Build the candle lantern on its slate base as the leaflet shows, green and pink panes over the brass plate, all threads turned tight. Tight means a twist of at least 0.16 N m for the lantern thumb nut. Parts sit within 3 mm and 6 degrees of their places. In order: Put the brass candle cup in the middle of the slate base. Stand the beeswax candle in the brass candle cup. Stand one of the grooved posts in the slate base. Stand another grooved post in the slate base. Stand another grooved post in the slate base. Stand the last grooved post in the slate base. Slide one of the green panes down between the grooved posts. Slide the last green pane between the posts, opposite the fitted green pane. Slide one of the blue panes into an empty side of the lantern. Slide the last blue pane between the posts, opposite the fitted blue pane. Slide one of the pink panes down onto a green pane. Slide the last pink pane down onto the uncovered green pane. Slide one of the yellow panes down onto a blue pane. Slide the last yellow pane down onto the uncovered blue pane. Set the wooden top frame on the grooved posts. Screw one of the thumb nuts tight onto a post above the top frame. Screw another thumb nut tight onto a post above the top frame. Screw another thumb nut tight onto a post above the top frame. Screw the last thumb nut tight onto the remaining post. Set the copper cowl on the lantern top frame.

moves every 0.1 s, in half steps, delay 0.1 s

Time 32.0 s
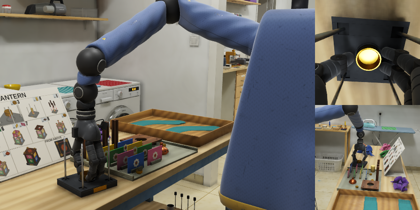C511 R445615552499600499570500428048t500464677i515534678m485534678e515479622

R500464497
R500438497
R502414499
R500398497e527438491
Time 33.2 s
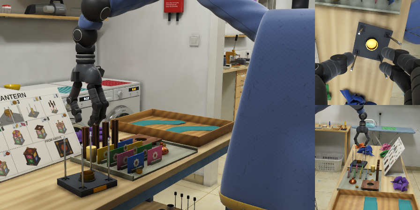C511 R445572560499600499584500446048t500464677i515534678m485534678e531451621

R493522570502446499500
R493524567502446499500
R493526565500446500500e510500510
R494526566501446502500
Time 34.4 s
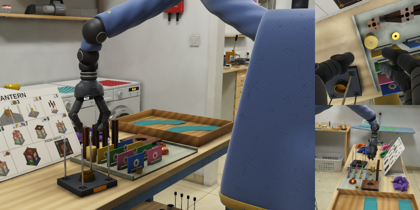C511 R441590602500600500584500554048t500464677i515534678m485534678e537456630

R499548511e488548520
R502532499
hold
hold
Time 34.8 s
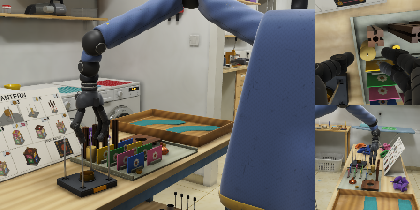C511 R440601606500600500573500568048t500464677i515534678m485534678e535465635

R500496497500500500500
hold
Rt500501500i500499500m500499500
R497510497t500503499i500498500m500498500
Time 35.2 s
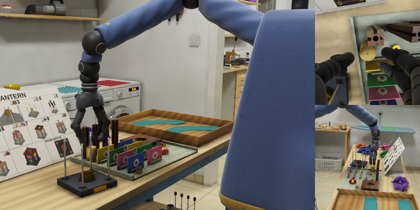C511 R440601606500600500573500568048t500464677i515534678m485534678e535465635

R499530496t500506498i500496499m500496499
R500544497t500501500i500499500m500499500
R500546497m500501500
R500532497
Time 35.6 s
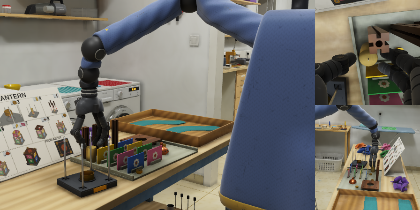C511 R440607606500600500573500568042t500467676i515532678m485532678e533468636

R500514497
hold
hold
Rt500505500i500495500m500496500
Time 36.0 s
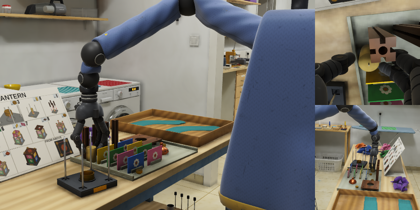C511 R440611606500600500573500568044t500466677i515532678m485533678e532471636

hold
Rt500505500i500495500m500496500
Rt500505500i500495500m500496500
Rt500505500i500495500m500496500
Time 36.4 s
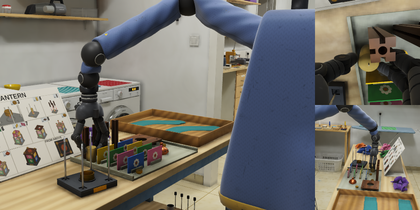C511 R440611606500600500573500568034t500471677i515527678m485529678e532471636

Rt500505500i500495500m500496500
Rt500499500i500495500m500501500
Rt500503498i500498499m500498499
Rt500508497i500496498m500495498
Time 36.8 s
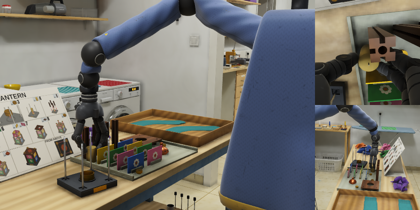C511 R440611606500600500573500568031t500473677i515524678m485528678e532471636

Rt500510497i500496498m500494499
R500492497t500507498m500495499
R500474497
R502452496
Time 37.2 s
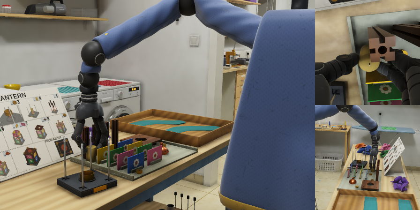C511 R440610606500600500573500568029t500475676i515524678m485528678e532471636

R502426490t500507498
R501408479i500494498m500494498e513448482
R503404456t500508497m500493498
R506408434502498499500t500509497i500493498
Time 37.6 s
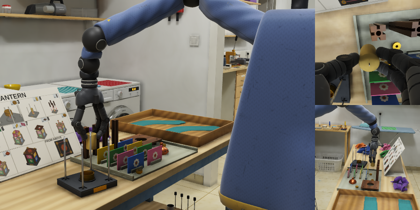C511 R440597604500600500573501568029t500475676i515524678m485527678e536463635

R509418418
R508420414m500493498
R509424413
R508424411e498460463
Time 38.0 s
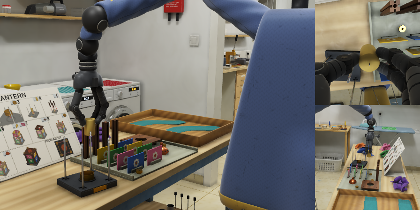C511 R442578587500600501572500569028t500475676i515524678m485527678e537452628

R510426410e499460460
R510426410500498500500e497460458
R510430407e496464460
R510436407e493468459
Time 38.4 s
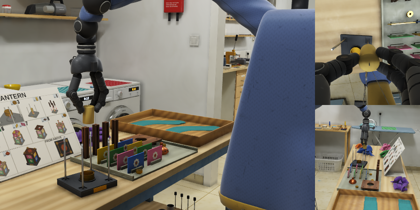C511 R444565571499600501572500569028t500475676i515524678m485527678e538443619

R510458410e485482463
R507486420e477496472
R504536451e469524494
R502572480e468542511
